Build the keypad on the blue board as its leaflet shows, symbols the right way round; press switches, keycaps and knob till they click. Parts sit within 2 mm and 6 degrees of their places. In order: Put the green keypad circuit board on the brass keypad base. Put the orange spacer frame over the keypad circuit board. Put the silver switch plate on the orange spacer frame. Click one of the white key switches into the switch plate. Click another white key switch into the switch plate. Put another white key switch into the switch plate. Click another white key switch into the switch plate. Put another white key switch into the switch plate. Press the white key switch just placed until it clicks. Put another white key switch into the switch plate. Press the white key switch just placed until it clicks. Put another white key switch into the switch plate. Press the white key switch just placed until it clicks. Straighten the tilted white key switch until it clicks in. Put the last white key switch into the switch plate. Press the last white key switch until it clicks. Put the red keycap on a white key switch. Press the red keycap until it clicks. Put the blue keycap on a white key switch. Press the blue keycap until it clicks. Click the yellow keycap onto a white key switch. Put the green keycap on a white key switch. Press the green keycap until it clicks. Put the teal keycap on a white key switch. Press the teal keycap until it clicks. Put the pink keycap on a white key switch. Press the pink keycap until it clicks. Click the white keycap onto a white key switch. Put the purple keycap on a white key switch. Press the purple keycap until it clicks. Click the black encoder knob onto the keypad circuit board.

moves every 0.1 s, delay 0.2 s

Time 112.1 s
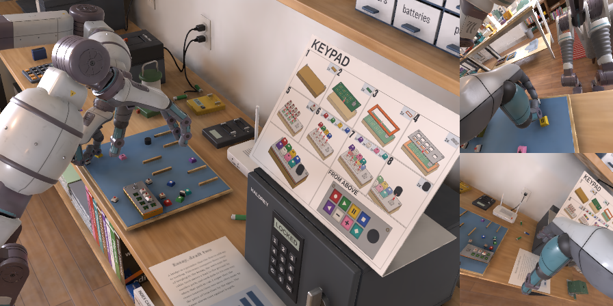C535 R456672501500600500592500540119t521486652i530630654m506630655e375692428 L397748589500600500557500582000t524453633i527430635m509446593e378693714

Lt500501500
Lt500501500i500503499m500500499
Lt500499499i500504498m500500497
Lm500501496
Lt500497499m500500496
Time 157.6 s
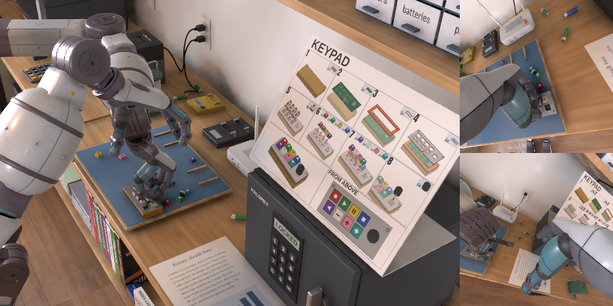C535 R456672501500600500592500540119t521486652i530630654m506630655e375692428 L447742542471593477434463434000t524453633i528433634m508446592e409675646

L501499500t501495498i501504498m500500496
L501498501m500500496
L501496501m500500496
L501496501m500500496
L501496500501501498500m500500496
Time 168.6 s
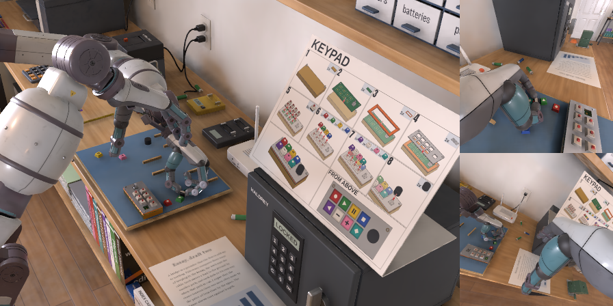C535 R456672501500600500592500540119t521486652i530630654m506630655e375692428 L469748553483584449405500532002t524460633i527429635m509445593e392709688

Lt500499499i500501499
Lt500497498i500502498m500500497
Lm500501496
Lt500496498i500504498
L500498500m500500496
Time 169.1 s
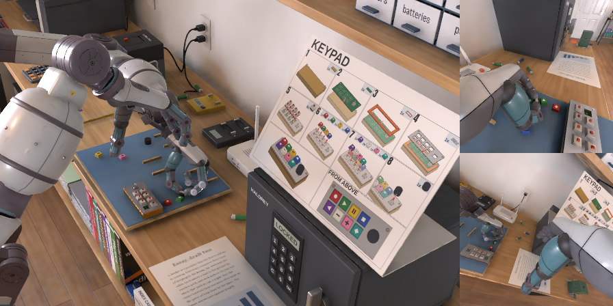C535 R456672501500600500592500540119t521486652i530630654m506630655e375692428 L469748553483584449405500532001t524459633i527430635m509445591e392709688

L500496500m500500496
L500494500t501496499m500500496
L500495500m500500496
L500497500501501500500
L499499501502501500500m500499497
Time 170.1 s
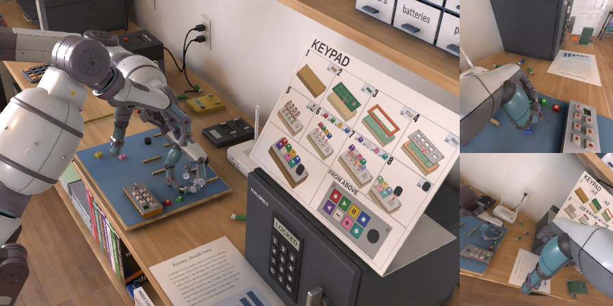C535 R456672501500600500592500540119t521486652i530630654m506630655e375692428 L469746554484587454405500532001t524459633i527430635m509445582e393706688

L499499503510500497500
L498499503511500497500e508480495
L498498503511500497500
L498499504512500496500
L499499505513500496500
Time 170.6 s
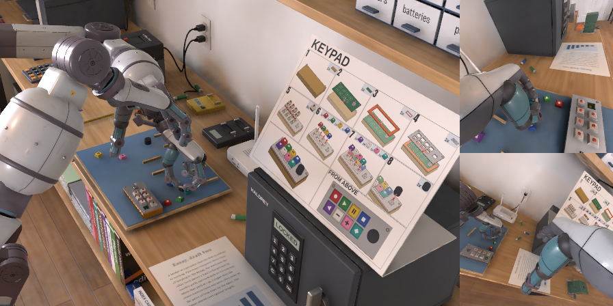C535 R456672501500600500592500540119t521486652i530630654m506630655e375692428 L468746557490595471405500532001t524459633i527430635m509445582e396696686

L499499505513500496500
L498500504513500496500
L498499505514500496500e508476487
L497499505515500496500
L497499505515500495500
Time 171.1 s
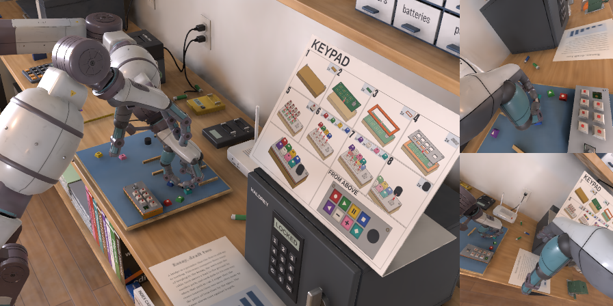C535 R456672501500600500592500540119t521486652i530630654m506630655e375692428 L468746560497600491405500532001t524459633i527430635m509445582e399689682

L497501505515500495500
L498500505515501495500
L498500505514500496500
L498500504514500496500e505498485
L498501505514500496500e505509484
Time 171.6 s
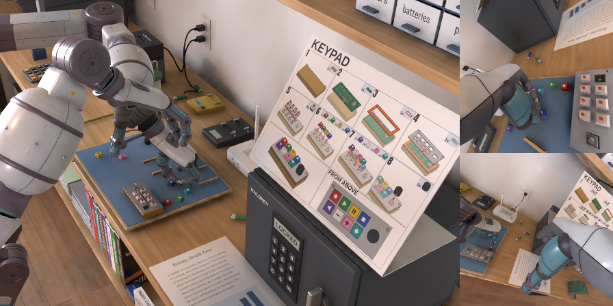C535 R456672501500600500592500540119t521486652i530630654m506630655e375692428 L467746565507598520405500532001t524459633i527430635m509445582e404676673

L498501504514500496500e504513485
L498501504514500495500e504513484
L498501504513500495500e503515486
L498502504513500496500e502517488
L498501505512500497500e502516488
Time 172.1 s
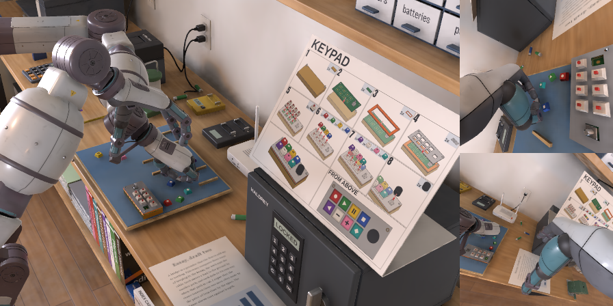C535 R456672501500600500592500540119t521486652i530630654m506630655e375692428 L466746568514590541405500532001t524459633i527430635m509445582e405681667

L498502504511500497500e501516489
L499502503510500497500e500518491
L499501503509500497500e500515490
L498501503509500497500e500512493
L499501502507500498500
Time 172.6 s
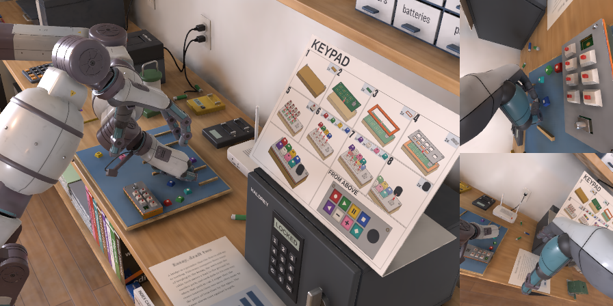C535 R456672501500600500592500540119t521486652i530630654m506630655e375692428 L466746571519579558405500532001t524459633i527430635m509445582e406690661

L499502501506500498500e500508494
L500500501505500498500e499510496
L499501501e498513499
L500501501502500500500e498511499
L500503501e498512499
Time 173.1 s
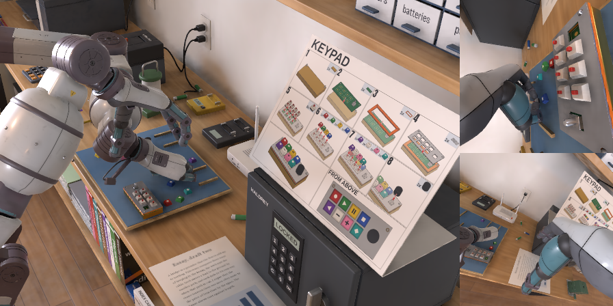C535 R456672501500600500592500540119t521486652i530630654m506630655e375692428 L465746572522572566405500532001t524459633i527430635m509445582e405697658

L499504500e498511500
L500505500
hold
hold
hold
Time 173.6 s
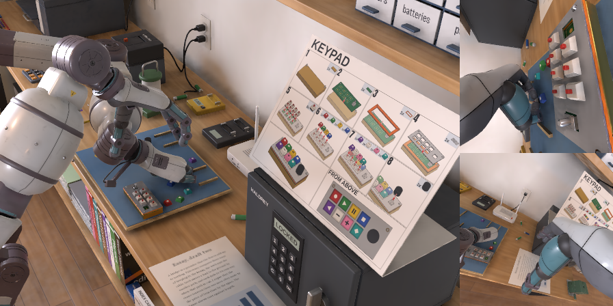C535 R456672501500600500592500540119t521486652i530630654m506630655e375692428 L466747573522571567405500532001t524459634i527430635m509445582e405701657

Lt500498499i500502499
Lt500499500i500501500
Lt500501500i500499500
hold
L500501500t500502500i500498500
Lt500502500
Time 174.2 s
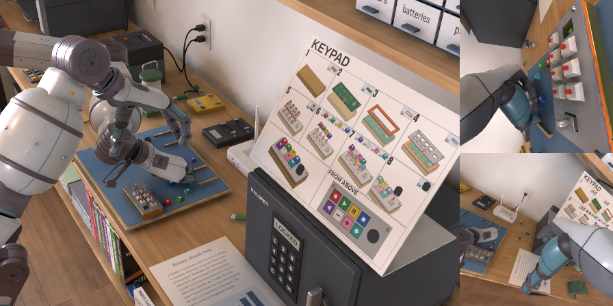C535 R456672501500600500592500540119t521486652i530630654m506630655e375692428 L465747573522571567405500532001t524459634i527430635m509445582e405701657

Lt500505500i499495500m500500501
Lt500507501i498489500m500501505
Lt500504500m500500507
Lt500501500i499495500m500500507
Lt500499499i500499500m500500506
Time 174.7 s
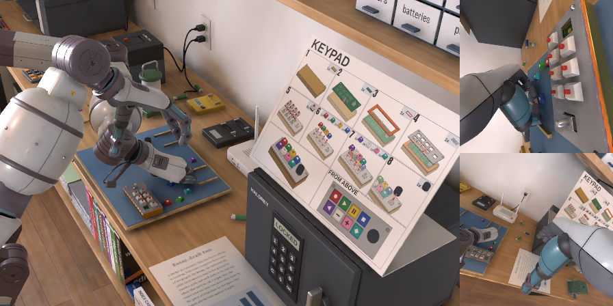C535 R456672501500600500592500540119t521486652i530630654m506630655e375692428 L465748573522571567405500532010t524465634i526424635m509445583e405701657

hold
L500499500m500500503
L500496500t500499500
L500493500
L500491500
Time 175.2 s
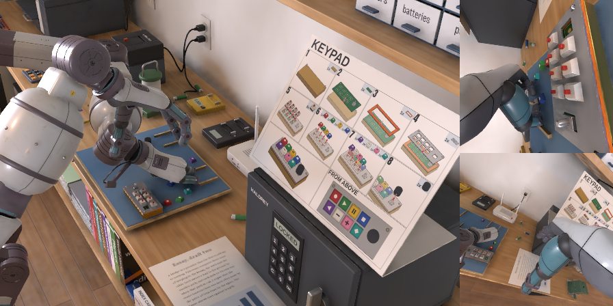C535 R456672501500600500592500540119t521486652i530630654m506630655e375692428 L465747573522571567405500532013t524465633i526419635m509446592e405701657

L500492501498500500500
L500495501496500501500
L501498502493500502500
L502498503489500503500
L502499504486500505500e493509519
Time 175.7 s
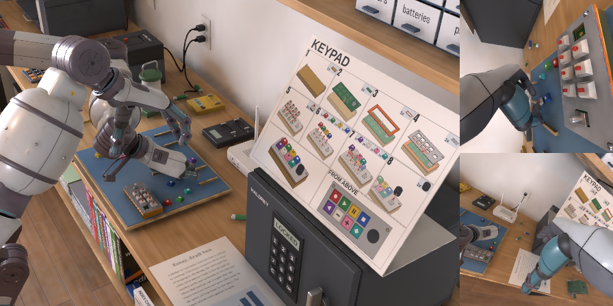C535 R456672501500600500592500540119t521486652i530630654m506630655e375692428 L465744573522573565405500532012t524465633i526419635m509446593e404700659

L503498505483500506500e493500525
L503498505480500506500e492499528
L503498506479500507500e488509530
L503498506479500507500
L503499506479500507500
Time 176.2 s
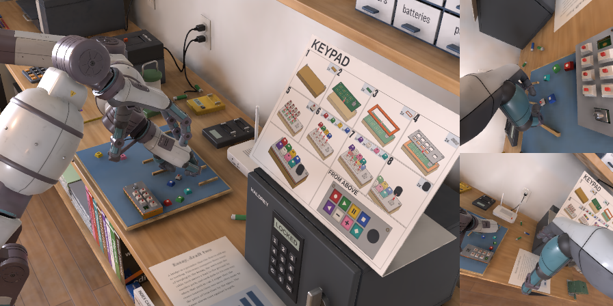C535 R456672501500600500592500540119t521486652i530630654m506630655e375692428 L466744574513591539405500532012t524465633i526419635m509446593e400704673

L503500505481500506500
L503500505483500505500
L502500504487500504500
L501500503491499503500
L500500501495500502500
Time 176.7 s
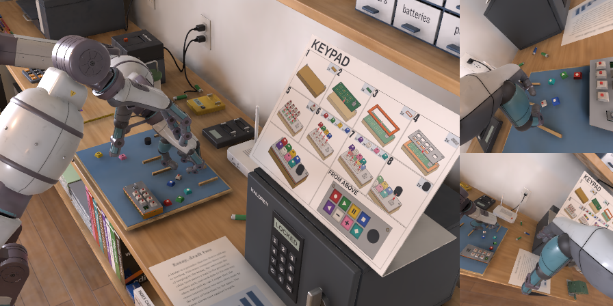C535 R456672501500600500592500540119t521486652i530630654m506630655e375692428 L468743575502600506405500532012t524465633i526419635m509446593e392715683

hold
hold
L500501500
hold
hold
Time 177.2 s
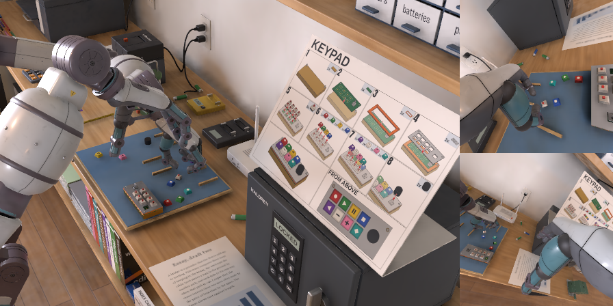C535 R456672501500600500592500540119t521486652i530630654m506630655e375692428 L468743575500600500405500533012t524465633i526419635m509446593e391717684

L499500499t500499500i500502500
L498501498500499500500t500496500i500505500
L497503496
L496504495i500505500
L497504496500499500500t500498500i500505500
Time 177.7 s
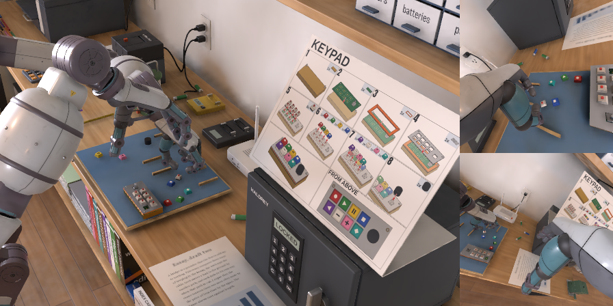C535 R456672501500600500592500540119t521486652i530630654m506630655e375692428 L467744575500600500405500532009t524463633i526422636m509446593e391717684

L498504497i500505500
L499505498t500497500i500504500e500500501
L499505499t500496500i500503500
L500504500t500496500
L500504500t500496500
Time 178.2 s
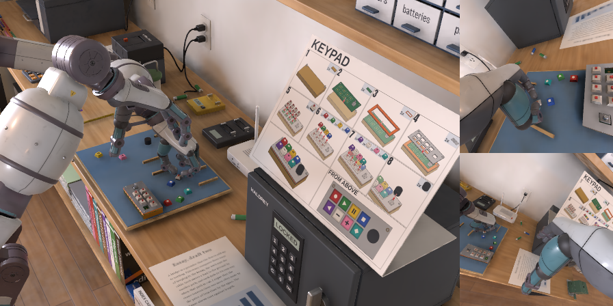C535 R456672501500600500592500540119t521486652i530630654m506630655e375692428 L466746573500600500405500531001t524459633i527428636m509446593e391718683

L500503501t501499499i501503499m500500499
L500503501t501496498i501505497m500500496
Lt500499501i500499500m499500500
Lt500499501m500500501
hold
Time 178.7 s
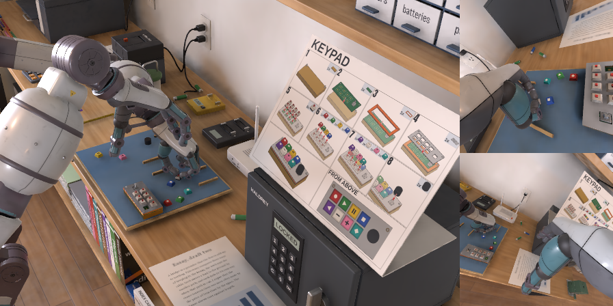C535 R456672501500600500592500540119t521486652i530630654m506630655e375692428 L466748573500600500405500531000t524454632i527431635m509446591e391719683

Lm500500501
Lt500502501i500502500
L501501500i501505500
L501500500
L500500500t500500501i500501499
Lt500497499i500501498m500500498
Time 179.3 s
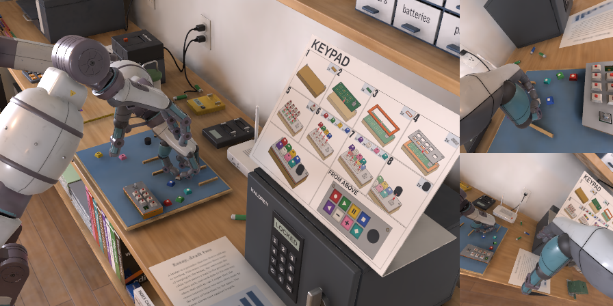C535 R456672501500600500592500540119t521486652i530630654m506630655e375692428 L466747573500600500405500531000t524454633i527430636m508446593e391719683

Lt500496499i500502498m500500496
L500500500
Lt500497499m500500496
Li500502499m500500496
L500499500t500497499m500500496
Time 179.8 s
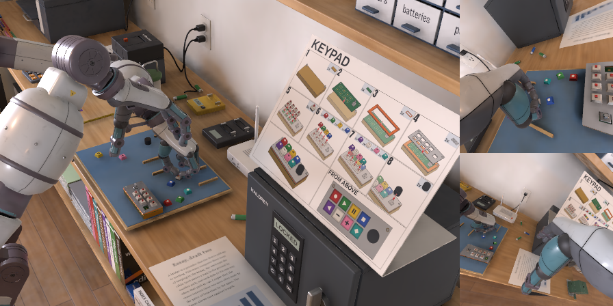C535 R456672501500600500592500540119t521486652i530630654m506630655e375692428 L466747573500600500405500531000t524452632i528433634m508446589e391719683

L500497500i500503499m500500496
L500496499500502500500t501496499i501504499m500500496
L499495497500505500500t500498499i500503499m500500496
L497493494500510500500t500499499i500502499m500499498
L495490490499514500500m500499500
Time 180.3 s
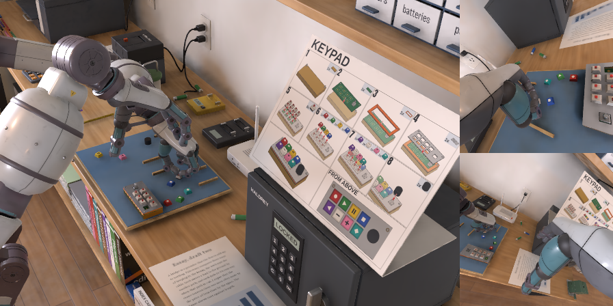C535 R456672501500600500592500540119t521486652i530630654m506630655e375692428 L466746573500600500406500533000t524452633i528433635m508445583e391718683

L494488487499519500500t500498499m500500502
L493487485500524500500e505487500
L493486483500527501500m500500501
L492487482499527501500t500497499i500503499m500500499
L492490482499528501500i501503498m500499497
